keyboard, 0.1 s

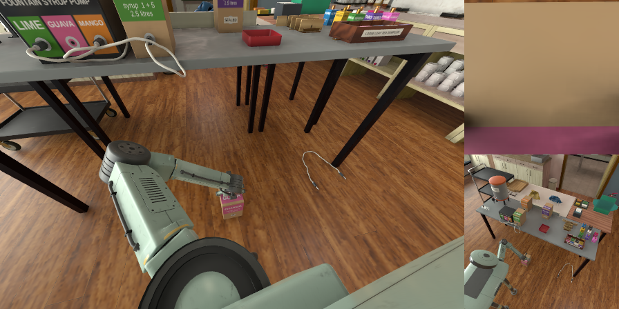R -12 755 413, -8 93 37, 98 0 21, 110. Base. Camera 946, 0 74 67, 100 0 0

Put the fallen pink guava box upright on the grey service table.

> w1 x9
